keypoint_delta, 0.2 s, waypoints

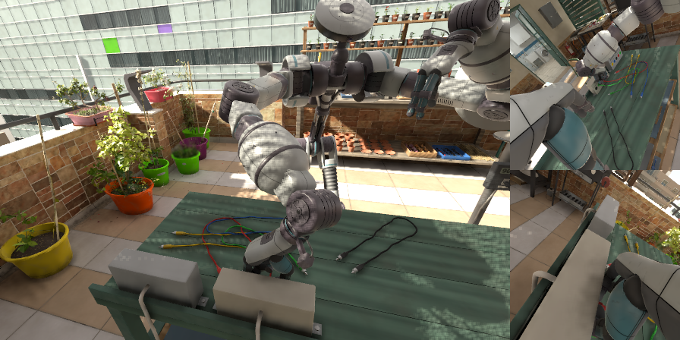R 13 524 377, 11 99 -6, -93 12 35, 0, tips 21 45 133, 27 72 136, 9 56 78. L 489 176 690, 1 100 1, 76 -1 64, 119, tips 22 14 152, 30 -130 154, 6 -130 154. Base. Camera 568, -2 47 88, 100 4 0

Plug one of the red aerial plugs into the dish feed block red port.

R501499499499501500499501500t501501499i500500500m500500500 L500500500 B500500500
